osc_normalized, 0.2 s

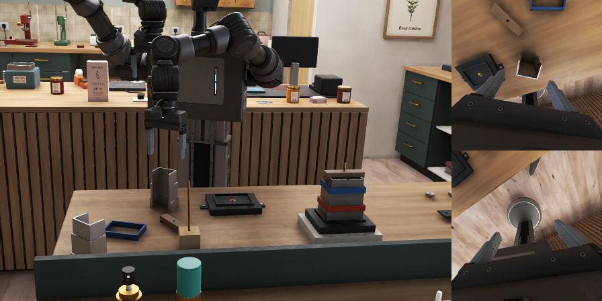R 297 -112 339, 0 0 -100, 0 -100 0, 110. L 594 8 170, -1 1 -100, -27 -96 -1, 88. Base. Camera 1940 341 596, -95 -12 -29, -13 99 4

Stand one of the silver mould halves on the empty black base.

[0.000, 0.000, 0.000, 0.000, 0.000, 0.000, -1.00, 0.005, -0.029, -0.074, 0.000, 0.000, 0.000, -0.60, 0.000, 0.000, 0.000]
